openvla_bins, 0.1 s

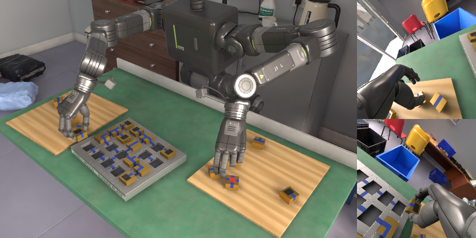R -321 41 1045, 0 82 57, -65 43 -63, 31, tips 15 24 124, 24 69 126, 6 69 125, -10 43 56, -22 42 51. L 120 128 904, -1 83 56, 27 -54 80, 38, tips 15 -20 125, 24 -73 126, 6 -74 125, -10 -40 66, -21 -39 59. Base. Camera 704, 0 -82 -57

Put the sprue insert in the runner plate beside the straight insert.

133 131 128 128 131 130 42 128 127 128 128 129 128 128 128 128 128 128 128 128 128 128 133 133 131 127 125 126 102 128 128 128 128 128 128 128 128 128 128 128 128 128 128 128 128 128 128
